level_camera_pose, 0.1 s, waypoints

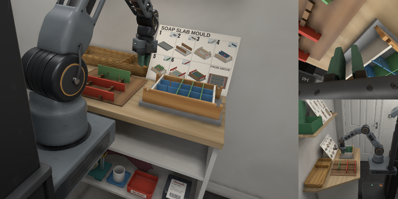R 4 282 898, 0 100 0, 87 0 50, 14. Base. Camera 415, 5 46 89, 99 -11 0
R501570474500600500587500550014 B500500500

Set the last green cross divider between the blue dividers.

R482570486500600499561500579014
